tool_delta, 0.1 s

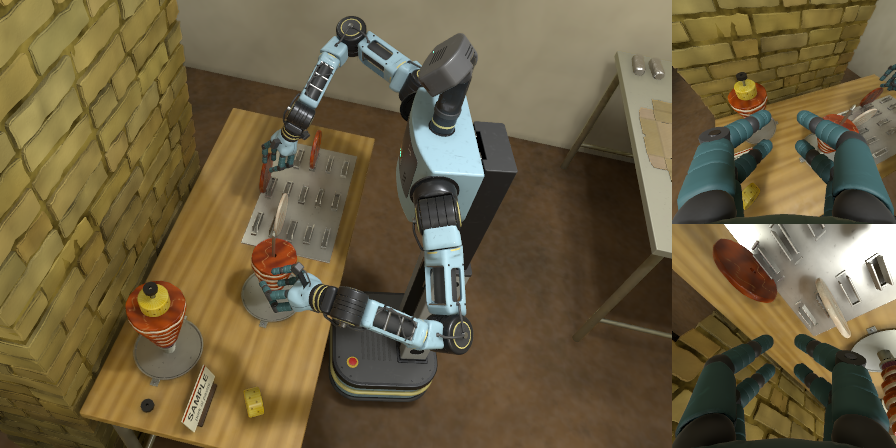R -71 1281 1235, -35 94 0, 60 23 -77, 21, tips 18 -18 131, 19 19 131, -19 19 131, -19 -18 131. L -33 1090 670, -73 48 49, 56 0 83, 26, tips 19 21 131, 19 -21 131, -19 -21 131, -19 21 131. Base. Camera 1531, 8 78 62, 99 -10 0

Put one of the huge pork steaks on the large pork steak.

R524461533493523462499t500500499i500500500m500500500r500500500 L500500500500500500499t500500500i500500499m500500500r500500500 B500500500
